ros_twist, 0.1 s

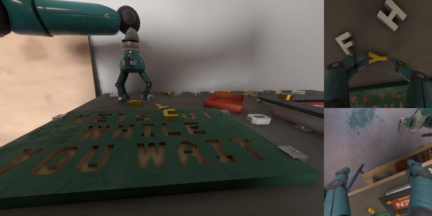R 287 -495 155, 0 -1 -100, 0 100 -1, 126, tips 0 -75 146, 12 74 147, -12 74 147. L 528 263 34, 1 -1 -100, 20 -98 1, 58, tips 0 38 145, 12 -37 147, -12 -37 146. Base. Camera 184 31 133, 88 32 -34, 34 -94 0

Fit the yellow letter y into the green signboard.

right_twist: {linear: {x: 0.000, y: 0.000, z: 0.000}, angular: {x: 0.00, y: 0.00, z: 0.00}}
right_gripper: {position: 0.126}
right_thumb: {thumb_x: 0.000, thumb_y: 0.000, thumb_z: 0.000}
right_index: {index_x: 0.000, index_y: 0.000, index_z: 0.000}
right_middle: {middle_x: 0.000, middle_y: 0.000, middle_z: 0.000}
left_twist: {linear: {x: -0.002, y: 0.003, z: -0.035}, angular: {x: 0.00, y: 0.00, z: 0.00}}
left_gripper: {position: 0.057}
left_thumb: {thumb_x: 0.000, thumb_y: 0.000, thumb_z: 0.000}
left_index: {index_x: 0.000, index_y: 0.000, index_z: 0.000}
left_middle: {middle_x: 0.000, middle_y: 0.000, middle_z: 0.000}
cmd_vel: {linear: {x: 0.000, y: 0.000}, angular: {z: 0.00}}
